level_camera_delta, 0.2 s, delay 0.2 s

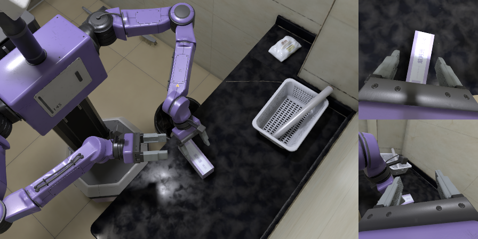R -105 969 377, 99 9 7, 11 -47 -88, 72. L 1 1143 432, 32 85 -43, -79 -1 -61, 79. Camera 2035, -5 90 44, 100 6 0

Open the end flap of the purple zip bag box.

R502517505500503500500 L498509488500503499500
